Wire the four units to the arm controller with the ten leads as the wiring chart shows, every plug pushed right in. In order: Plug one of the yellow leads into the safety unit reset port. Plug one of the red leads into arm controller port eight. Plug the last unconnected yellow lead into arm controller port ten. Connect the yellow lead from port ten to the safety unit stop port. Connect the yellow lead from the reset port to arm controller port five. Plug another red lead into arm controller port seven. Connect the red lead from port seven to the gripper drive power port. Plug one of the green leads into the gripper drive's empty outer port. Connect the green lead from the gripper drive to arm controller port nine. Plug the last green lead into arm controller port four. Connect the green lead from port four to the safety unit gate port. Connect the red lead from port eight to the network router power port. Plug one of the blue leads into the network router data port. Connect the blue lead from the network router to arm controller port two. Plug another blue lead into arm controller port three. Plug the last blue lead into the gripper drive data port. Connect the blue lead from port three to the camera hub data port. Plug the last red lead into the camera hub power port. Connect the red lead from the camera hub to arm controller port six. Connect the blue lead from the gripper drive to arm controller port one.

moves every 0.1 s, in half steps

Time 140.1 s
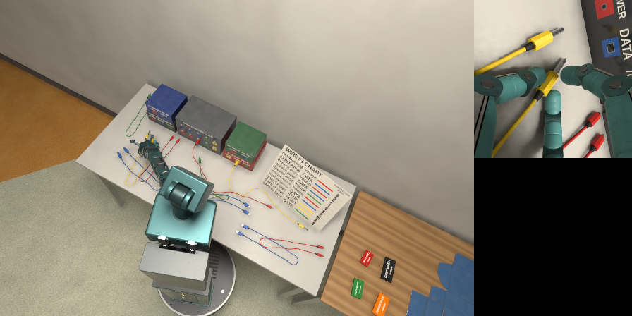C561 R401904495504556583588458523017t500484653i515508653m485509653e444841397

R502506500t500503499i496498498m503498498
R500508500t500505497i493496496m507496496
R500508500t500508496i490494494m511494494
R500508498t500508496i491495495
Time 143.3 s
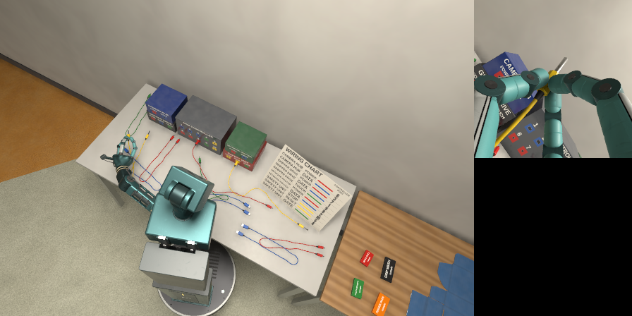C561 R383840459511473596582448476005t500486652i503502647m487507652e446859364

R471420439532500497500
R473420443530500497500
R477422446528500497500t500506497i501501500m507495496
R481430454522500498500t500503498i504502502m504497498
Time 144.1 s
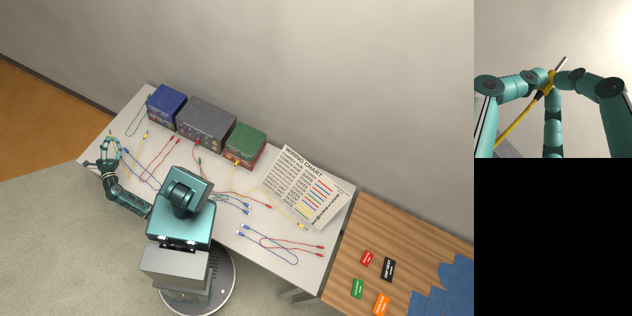C561 R375809439511444582580457459009t500485652i508505650m487508652e440857360

R491434476512504500500
R496432482510504500500
R496430486506504500500
R498430488504504498500
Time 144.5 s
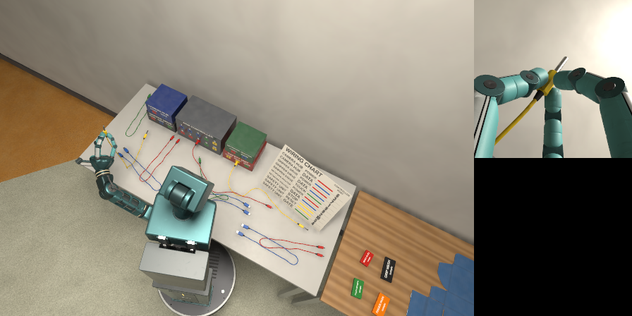C561 R374795435513439578579459455010t500485652i508505650m487508652e435855361

R498428492504504498500
R500428498
R502428502502502500500
R502428504500504500500
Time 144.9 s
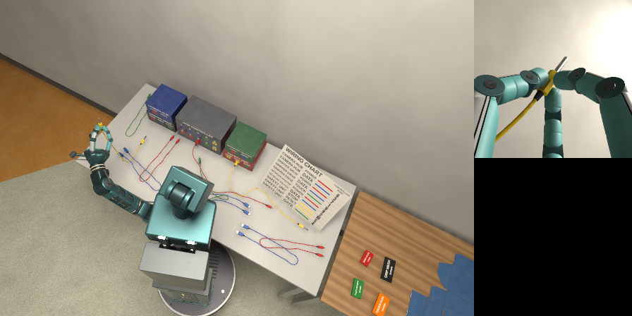C561 R374778434514437576578459452010t500485652i508505650m487508652e428850363

R502428506
R502430506
R504432506500502500500
R502444506
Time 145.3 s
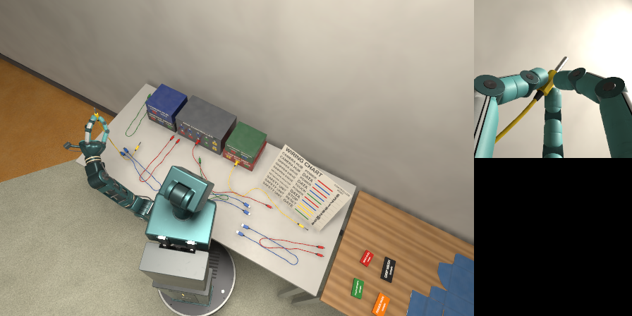C561 R375763435516437576577459450010t500485652i508505650m487508652e420843367

R502462504
R502482502
R500492500500500498500
R500498500m503497498
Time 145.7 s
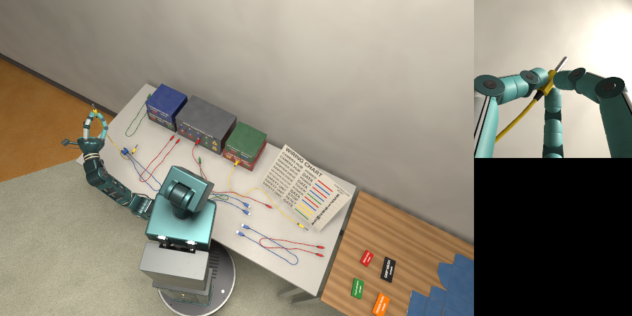C561 R375759436515437576576458450010t500485652i508505650m487508652e417840368

hold
hold
R500486504498500502500
R502470508m503497498
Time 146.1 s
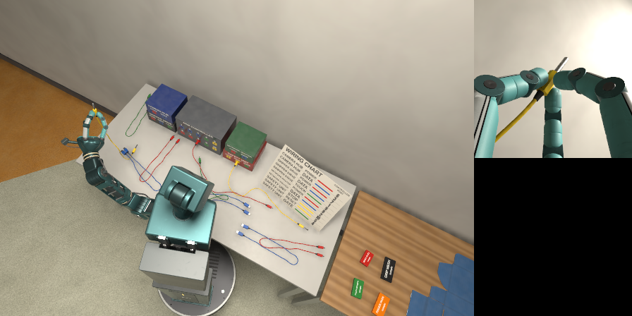C561 R375757436516438577577459451010t500485652i508505650m487508652e416839368

R502460508498500500500m503497498
R504456506m503497498
R504454504500502500500m503497498
R504456504m503497499
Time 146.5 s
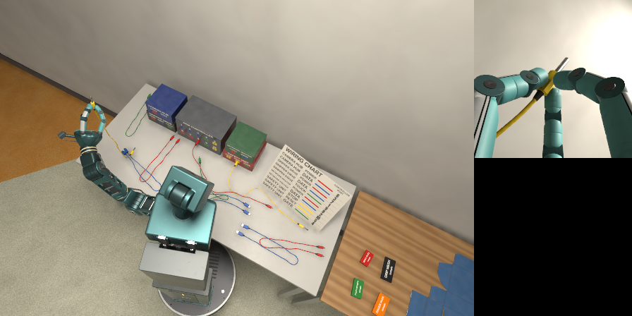C561 R375748438516438577576458450010t500485652i508505650m487508652e412833371

R502456504500502500500m503497499
R502456504m503497499
R504456504500502500500m503496498
R504456504m503496498
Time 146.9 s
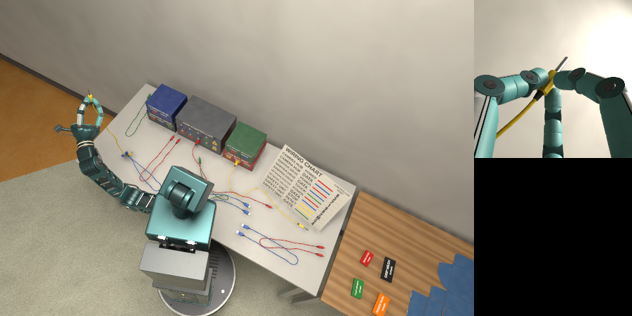C561 R376738439517438577575458449010t500485652i508505650m487508652e407826373

R502456502500502500500m503496498
R502456502m504496498
R500456502500502500500t500504498i499499499m505495497
R500454500500504500500t500505498i498499499m506495497
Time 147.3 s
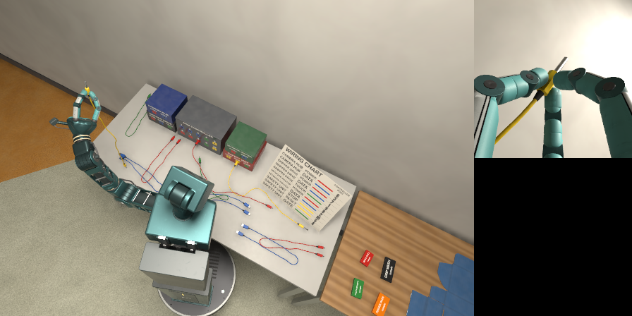C561 R376730439519438577575458448009t500485652i508505650m487508652e404819375

R500454500t500506497i497498498m507494496
R500456500498502500500t500507497i496498498m508494496
R500456500496502502500t500504498i501500500m504496497
R500456500494502502500t500503499i503502501m502497498
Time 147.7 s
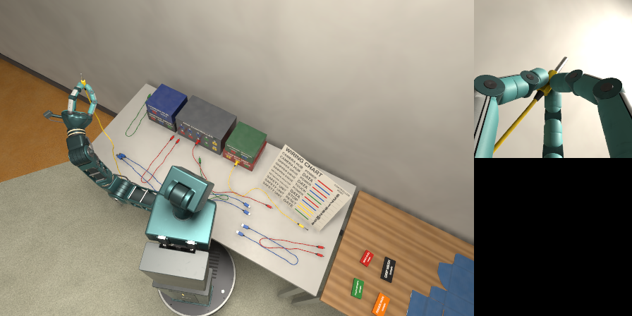C561 R376719439521440577574458447007t500486652i506503649m487507652e399809376

R500456498494500502500m502497498
R498456498492500502500i502501501m503496498
R500460498492500502500m503496499
R502466498492500502500m503496499
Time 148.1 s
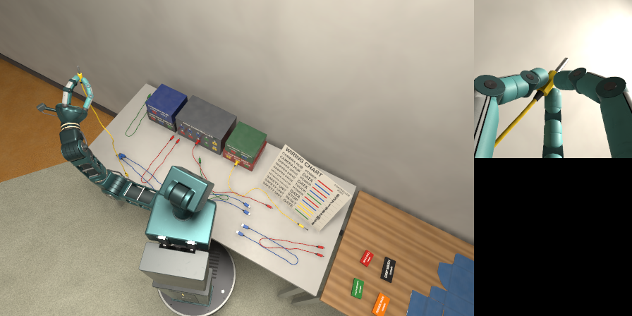C561 R376710439522445580574456449010t500486652i508505650m487508652e396798376

R500480498494500500500m503496498
R500492500m503496498
Rm503496498
Rm503496498
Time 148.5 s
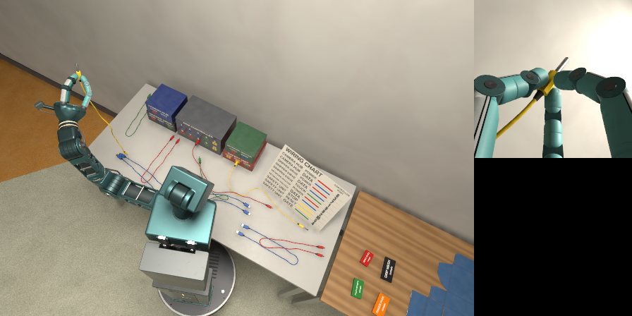C561 R376709439522447582574455450010t500485652i508505650m487508652e395794376

Rm503496498
Rm503496498
Rm503496498
Rm503496498
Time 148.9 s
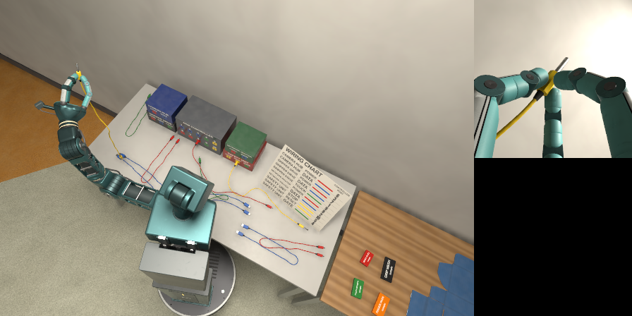C561 R376709439522446581574455450010t500485652i508505650m487508652e395795376

Rm503496498
Rm503496498
Rm503496498
Rm503496498
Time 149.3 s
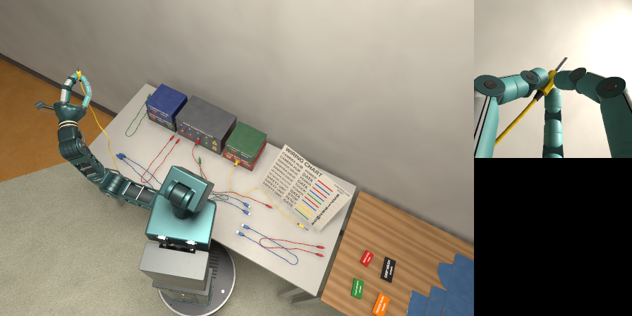C561 R376709439522446581574455450010t500485652i508505650m487508652e395795376

Rm503496498
Rm503496498
Rm503496498
Rm503496498
